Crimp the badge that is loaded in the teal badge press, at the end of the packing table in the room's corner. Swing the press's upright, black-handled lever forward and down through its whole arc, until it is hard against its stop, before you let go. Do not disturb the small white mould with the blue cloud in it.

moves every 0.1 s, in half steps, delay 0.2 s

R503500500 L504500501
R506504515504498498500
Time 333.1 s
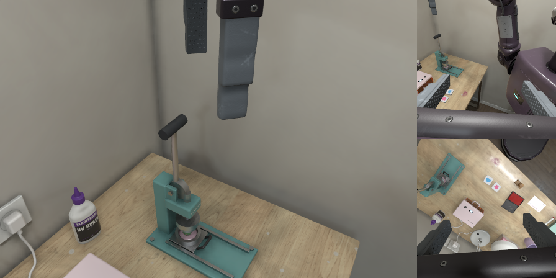C536 R500534318500600500524500403110e565501270 L538528195523534591597498476110e581553103

R509510536507496495495
R511516562511492493500
R511522583516488490493
R512528597519486490500 L503498503
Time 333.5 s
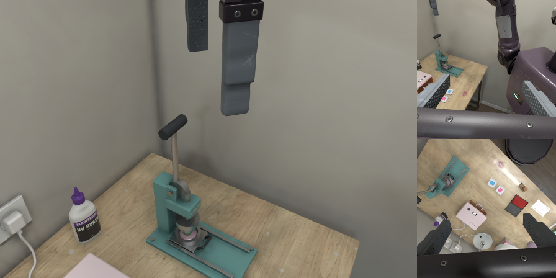C536 R501535324503600504526503404110e564501270 L538528195523534591597498476110e581553103

R512530604521484491500
R509534607521482491500
R508536606521480494496
R504538603519478496500
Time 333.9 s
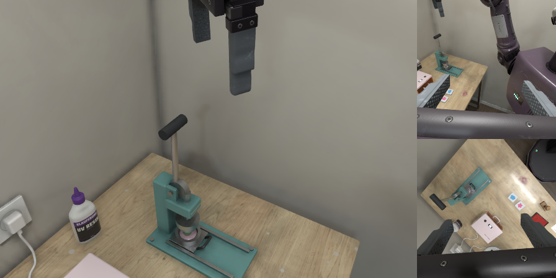C536 R503542345509598518538514408103e560503276 L538528195523534591597498476110e581553103

R501540601520476498497
R496546598518474500500
R492552596516472503500
R489556590515470507500
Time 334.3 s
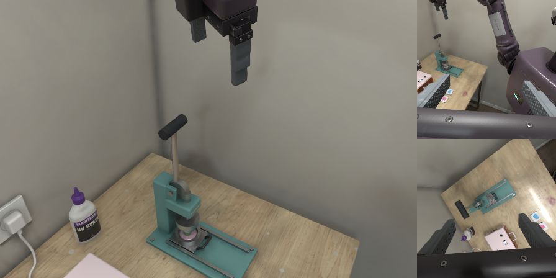C536 R503551368508594534553524419096e559504286 L538528196523534591597498476110e581553103

R486562582512470510496e520506548
R483568572508468515500e519506540
R481570557506468521497e519506540
R481568541502470523500e522508542
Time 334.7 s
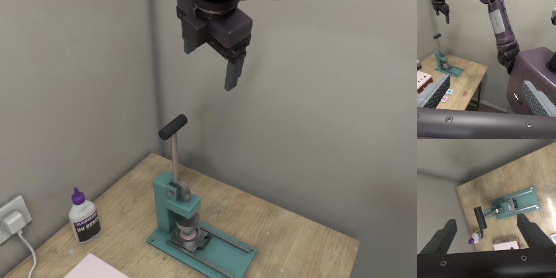C536 R500565388495590543568534436092e562506298 L538528196523534591597498476110e581553103

R484564528499472526500e525512545
R487556515495474527500e518512534
R489546504494480526496e506510524
R493532496495486522500e500508516
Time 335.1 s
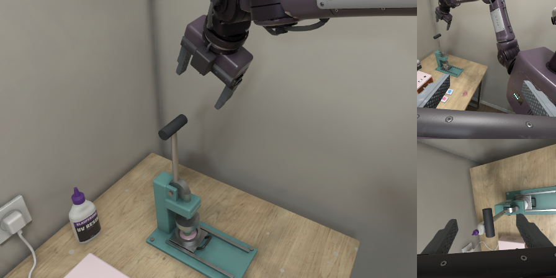C536 R496580397471587539574547452089e568507307 L538528196523534591597498476110e581553103

R496522492494488516500e497508513
R499514492494492513500e498506512
R502508494495496509500e498504509
R503504497498498506500e498504506
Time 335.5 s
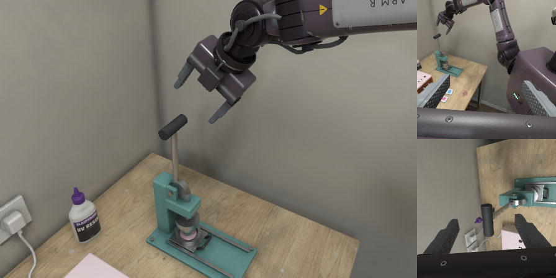C536 R494588397454583532571555457085e569509311 L538528196523534591597498476110e581553103

R503500497500498503497
R504498498
R504496498500500500500
hold
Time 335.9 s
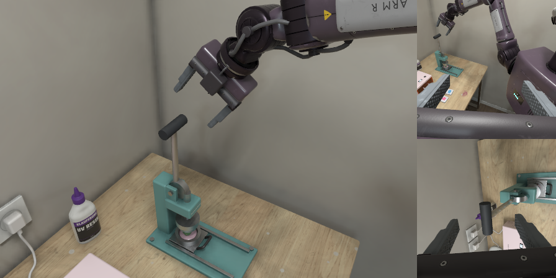C536 R494589397451582530570558458085e569510312 L538528196523534591597498476110e581553103

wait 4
R504496498
R505496497
R505496497
hold
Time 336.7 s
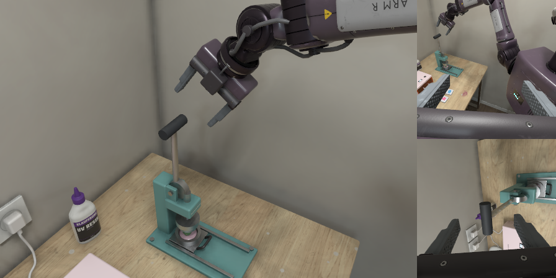C536 R494589397451582529570557458082e569510312 L538528196523534591597498476110e581553103

hold
R493512505e479512503
R483528511500502500490e457524508
R470548517e440536512
R462558520500500500479e433548517
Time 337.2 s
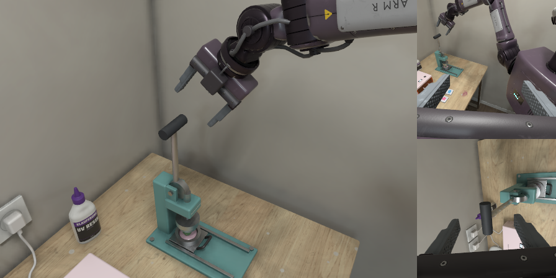C536 R493589397451582530570557458082e568510313 L538528196523534591597498476110e581553103

R466556518e449546520
R477542515502500501462
R488526508
R495514503502500501460
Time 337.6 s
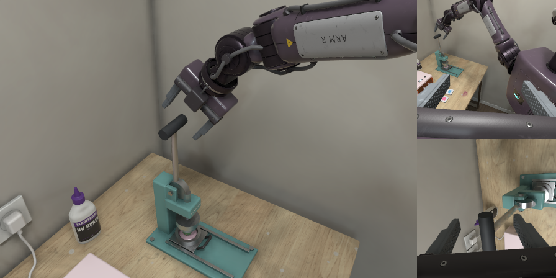C536 R485602402452582530570557457074e556519317 L537528196523534591597497476110e581553103

R498506499500500500460
R498502499500500500469
hold
hold
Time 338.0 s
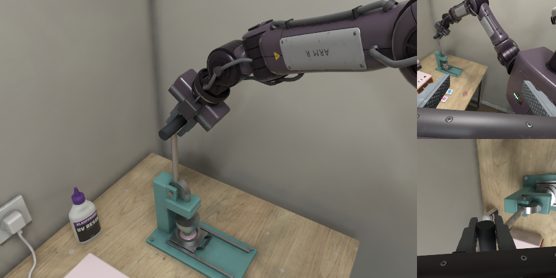C536 R483606404451582530570558457025e554523319 L538528196523534591597498476110e581553103

R513504490
R528504482500500503500
R550510469500500503500e497478469
R567516457500500503500e490478460
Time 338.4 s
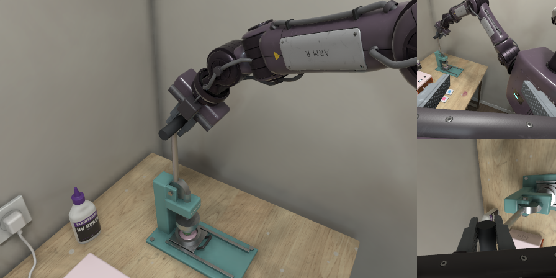C536 R483606403451581531569558458024e554522319 L538528196523534591597498476110e581553103

R578528451500500503500e482484459
R579540449500500503500e486490467
R578554451500500503500
R573564454500500503500e485506493
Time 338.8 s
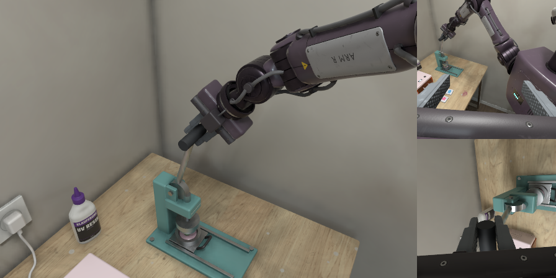C536 R495608396446578533566563460024e553517310 L538528196523534591597498476110e581553103

R565572460500500503500e472520502
R555574466500500503500
R544572472500500503500
R534564479
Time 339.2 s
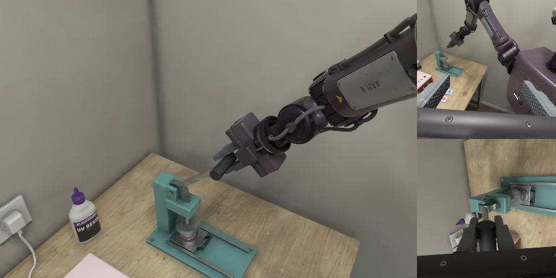C536 R509620387443574536563567462024e550518308 L538528196523534591597498476110e581552103

R525556482500500500500
R520546486500500500500
R516538487
R513534490498500499500
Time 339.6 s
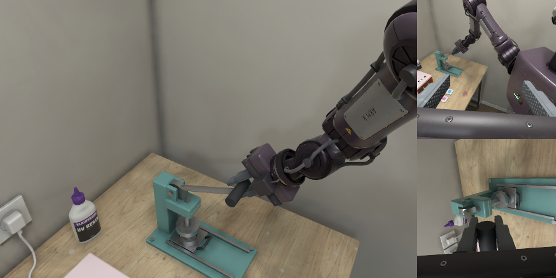C536 R516633384440571537561570463024e549523315 L538528196523534591597498476110e581552103

R512530492
R512530492498500499500
R512536492
R512540492497500497500
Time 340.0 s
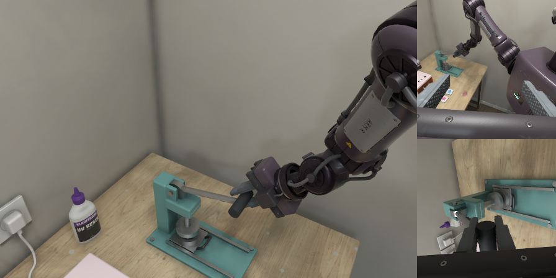C536 R517638383439569538559572464024e549526319 L538528195523534591597498476110e581552103

R509540492
R509536492
hold
R511538493
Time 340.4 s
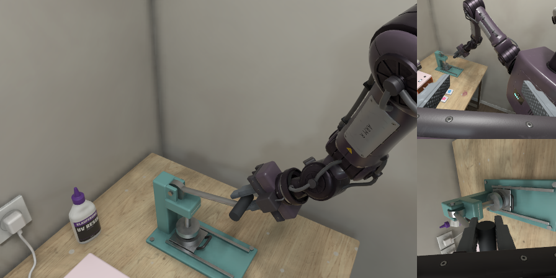C536 R517640382438568539558573465024e549528321 L538528195523534591597498476110e581552103

hold
hold
R508524494
R507508495494500492500
R503484497494500492500
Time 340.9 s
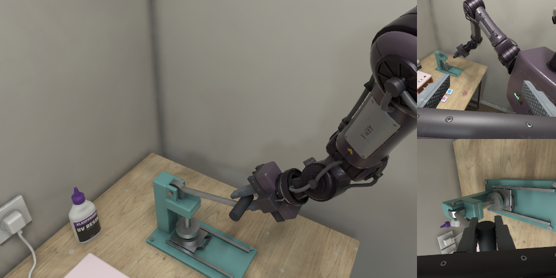C536 R517640382437568539558574465024e549528321 L538528194523534591597498476110e581552103

R496458502494500492500
R484434507497500495500
R474422515498500496500
R465422520497500495500
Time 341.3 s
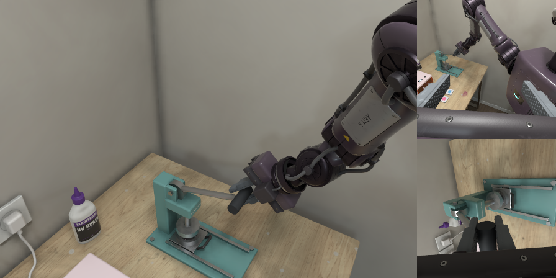C536 R516634383442573536562568462024e548524315 L537528196523535591597497476110e581552103

R457424524497500495500
R447432531497500497500
R442440535497500497510
R442452535498500496509
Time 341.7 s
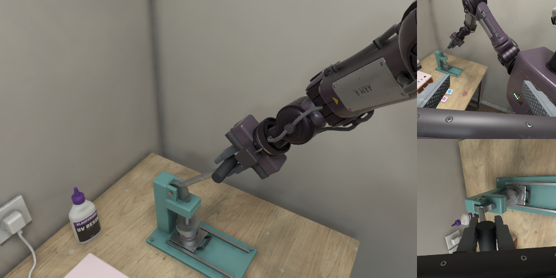C536 R507618389446577533566564460024e548518307 L538528196523534591597498476110e581552103

R443464533498500496520
R451474530498500499500
R459482523498500499520
R469488518
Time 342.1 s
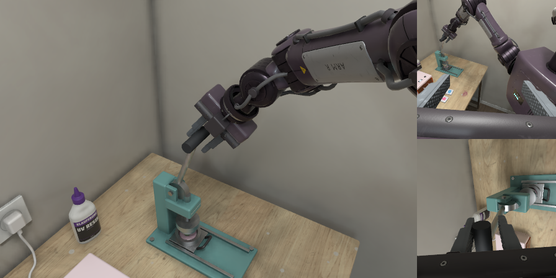C536 R493609397449580531569560458034e548520309 L537528196523534591597498476110e581552103

R478488513500500500528
R492484506
R501478498500500500519
R512464492
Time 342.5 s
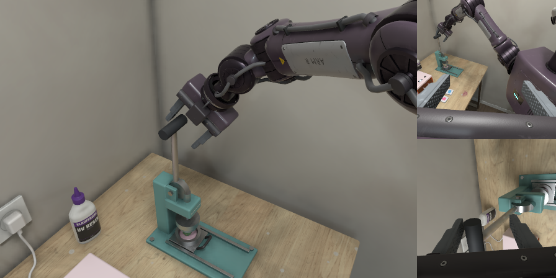C536 R487607401450581530569558458071e547523313 L537528196523534591597498476110e581553103

R524450487500500500525
R535438480
R542434475
R542436475
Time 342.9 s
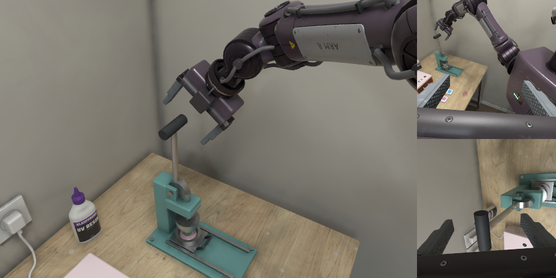C536 R490598399450581530569558458109e549520310 L537528196523534591597498476110e581553103

R538444477e526470472
R528456482
R520468488e504490483
R511484493
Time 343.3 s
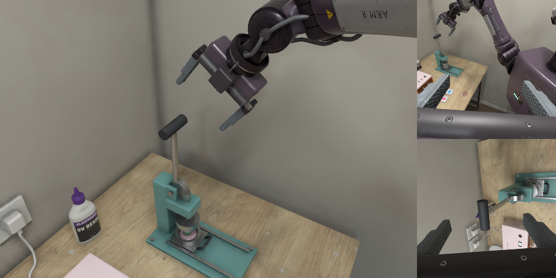C536 R498585394450581530569559458110e555511303 L538528195523534591597498476110e581553103

hold
hold
hold
hold
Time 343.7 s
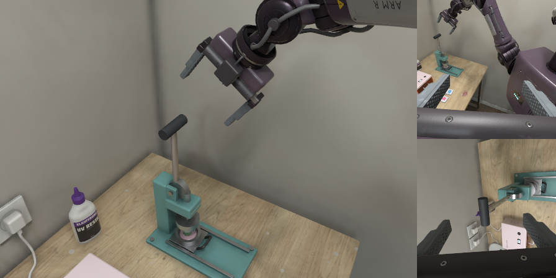C536 R499582393450581530569558458110e556510301 L537528196523534591597498476110e581552103

R504496498
hold
hold
hold
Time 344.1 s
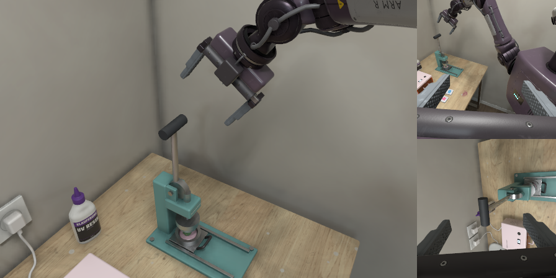C536 R499582393450581530569558458110e556510301 L538528196523534591597498476110e581553103

hold
R504498498
hold
hold
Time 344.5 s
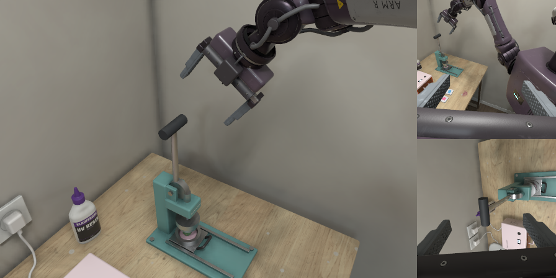C536 R499582393450581530569558458110e556510301 L537528196523534591597498476110e581553103

hold
hold
hold
hold
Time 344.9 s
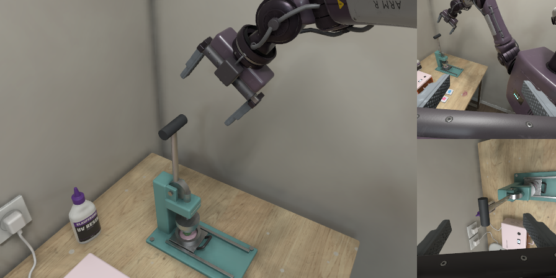C536 R499582393450581530569558458110e556510301 L538528196523534591597498476110e581553103

done
